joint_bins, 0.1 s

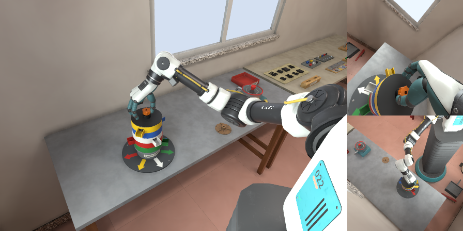R joints 30 45 89 69 -90 -38, 507 -423 247, 0 -1 -100, 73 68 0, 53, tips 13 8 124, 23 76 125, 6 76 125, -10 41 61, -22 40 56. Torso joints 435. Base. Camera 254 218 790, 15 -76 -63, -97 -22 3

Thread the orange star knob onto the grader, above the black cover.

134 122 123 122 125 125 104 128 129 128 128 128 128 128 128 128 128 128 128 128 128 128 128 128 128 128
